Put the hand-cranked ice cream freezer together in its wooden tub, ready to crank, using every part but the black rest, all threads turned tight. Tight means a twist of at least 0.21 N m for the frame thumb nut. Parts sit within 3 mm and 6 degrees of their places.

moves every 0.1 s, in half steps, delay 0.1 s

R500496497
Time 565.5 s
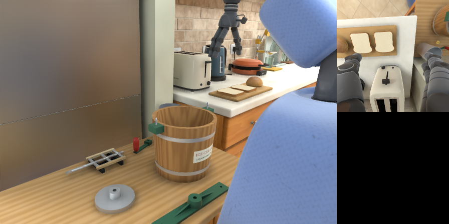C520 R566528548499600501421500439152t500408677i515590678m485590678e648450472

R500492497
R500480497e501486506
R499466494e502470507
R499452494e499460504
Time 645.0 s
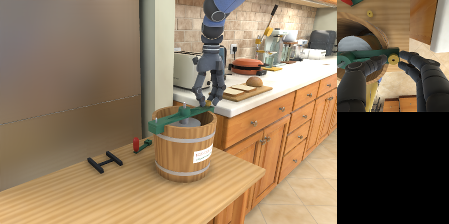C520 R536566478500600500569500573028t500474677i515525678m485525678e582426381

R501498496500460500500
hold
hold
hold
R501496498500502500500t500505500i500496500m500495500e505510514
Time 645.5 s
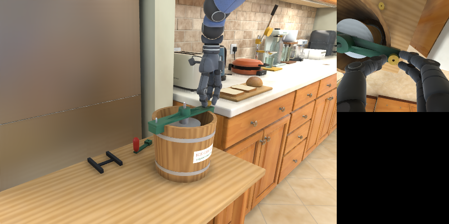C520 R536566478500600500555500584028t500474677i515525678m485525678e582427381

R501496498500506500500e516516519
R501496498500514500500t500505500e529522524
R501496498500526500500t500501500i500496500m500495500e543530532
R500496500502554501500t500500499i500496500m500495500e553538541
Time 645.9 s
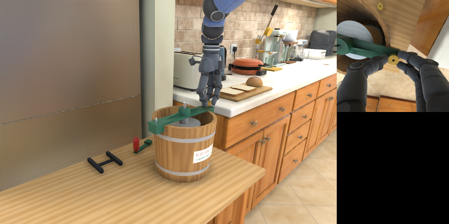C520 R536566478500600500559500581020t500478677i515521678m485520678e586428383

R500496500501580498500i500496500m500495500
R501498498501594498500i500496501m500500499
R498496499501600498500i500501501m500499500
R498496499501602498500t500504499i500499499m500496499
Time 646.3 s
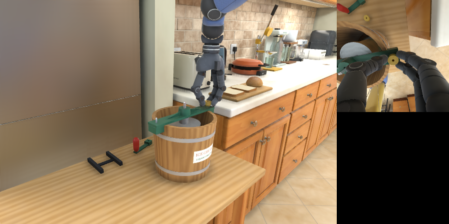C520 R536566478500600500592500539019t500476676i515518678m485518678e597435389

R500498500501602498500t500507498i500496498m500491498
R501498498500600500500t500510497i500493497m500488496
R501496498500600500500t500509497
R501496498501602498500
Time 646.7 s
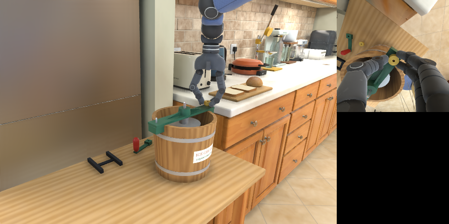C520 R536566479500600500593500464017t500478676i515517678m485519679e605442395

R501496498501602498500m500488496
R498496499502596499500
R500496500501590498500
R500496500500588500500e509530521
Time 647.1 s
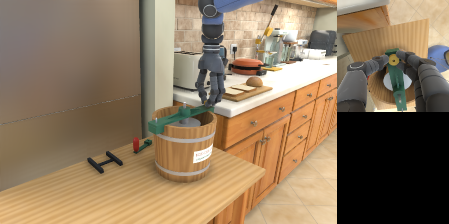C520 R536566479500600500543500410016t500479676i515517678m485519679e612450400

R500496500500594500500
R501496498502600499500
R500496500502602499500
R500496500500602500500
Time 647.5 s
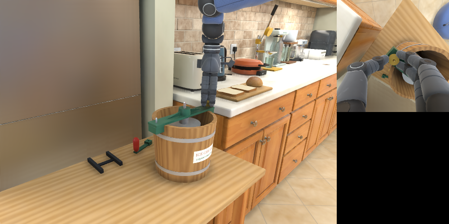C520 R537566479500600500474500403016t500479676i515517678m485519679e616457404

R500496500500600500500
R501496498501598498500t500507498i500492497
R501496498502596499500
R501496498502596499500e504526516
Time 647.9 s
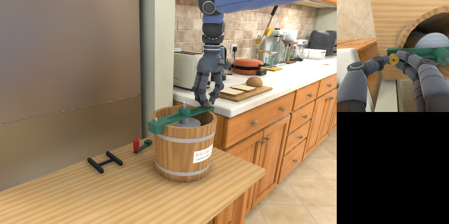C520 R537566478500600500415500448015t500479676i515518678m485517678e620465408

R501496498500592500500e491498502
R501496498500586500500e492494500
R501496498500584500500
R501496498502584501500e500514508
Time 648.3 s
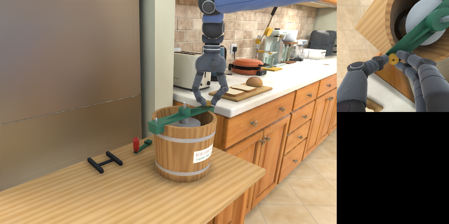C520 R537566478500600500401500514015t500479676i515517677m485516678e621466409

R501496498502586501500e495502503
R501496496501586498500e488488497
R501496498500584500500e491498502
R499496498502584501500
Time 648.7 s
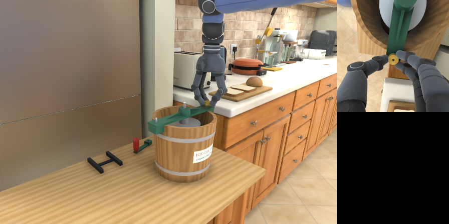C520 R537566478500600500429500571015t500479676i515517677m485516678e621466409

R501496498502584501500e500510506
R501496498500562500500e488486497
R501496496500530500500t500509497i500495498m500493497
hold
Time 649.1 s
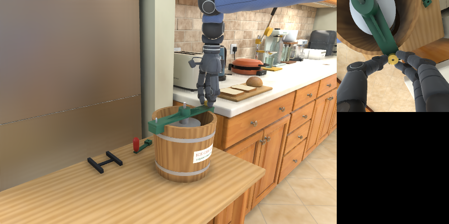C520 R536566478500600500479500598015t500478676i515516677m485515678e621466408

R501496498t500506498i500497499m500495498
hold
R501494498t500503499i500498499m500497499e492496500
R501494498500498500500t500501500i500500499m500501500e487486494
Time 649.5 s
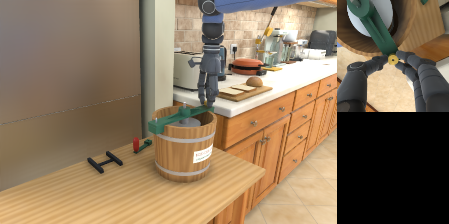C520 R536566478500600500483500598016t500478676i515517677m485516678e621466408

R501494496500490500500t500499500i500502500m500502500e482476491
R501494496502482501500t500497500i500503500m500503500e489486495
R501496498502458501500t500496500i500504500m500504500
R504496499500428500500
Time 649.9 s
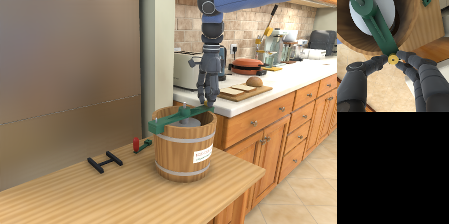C520 R536566478500600500476500597020t500476677i515519677m485518678e618461406

R504496499500408500500t500499500i500503500m500503500
R502496499499402502500i500503501m500504500
R501496498499402502500
R502496499499400502500
